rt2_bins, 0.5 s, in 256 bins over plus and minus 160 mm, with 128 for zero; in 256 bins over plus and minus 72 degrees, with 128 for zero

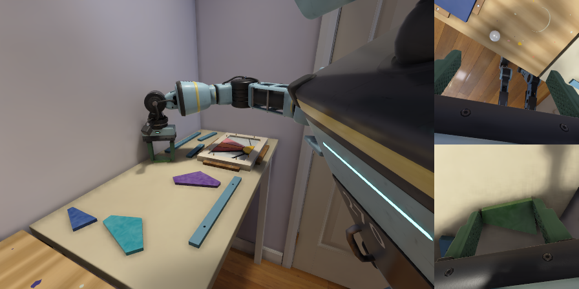R 575 -447 21, 0 0 -100, 99 16 0, 65. L 523 207 272, 0 0 -100, 0 -100 0, 110. Base. Camera 306 192 336, 9 -92 -37, -100 -9 -1

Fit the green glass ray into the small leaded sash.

0 112 127 162 128 128 136 117 128 128 128 128 128 128 0 128 128 128
